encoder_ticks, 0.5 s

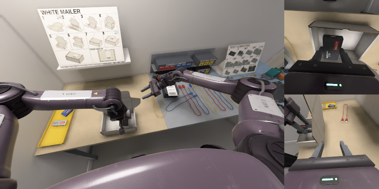R joints 71 54 -90 86 -38 34 44, 541 -119 154, 7 82 -57, 100 -9 0, 55. L joints 88 23 -107 114 -73 -25 -5, 411 43 109, 27 -2 -96, 8 100 0, 56. Torso joints 832. Base. Camera 130 -17 686, 60 -14 -79, -22 -98 0
2855,2662,1021,3030,1617,2431,2547,55,3049,2304,825,3341,1220,1763,1996,56,832,0,0,2048

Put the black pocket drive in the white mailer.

2855,2663,1021,3030,1617,2432,2546,55,2984,2289,781,3247,1309,1717,1905,52,832,0,0,2048
